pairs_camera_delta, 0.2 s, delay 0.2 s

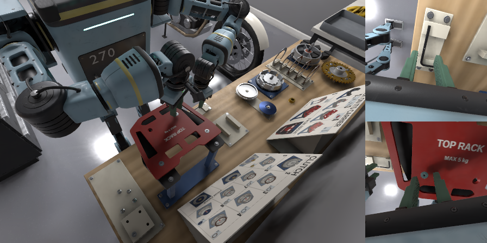R -22 -42 657, -4 56 82, -51 70 -50, 28. L 74 -90 930, -4 58 82, 63 65 -43, 31. Base. Camera 771, 5 -57 -82

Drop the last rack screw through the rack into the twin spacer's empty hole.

R: position x=-33 y=+62 z=-69 rotation rx=-0.1 ry=-0.1 rz=+0.7 | L: position x=+0 y=-1 z=+0 | base forward=+0 left=+0 turn_left=+0.0
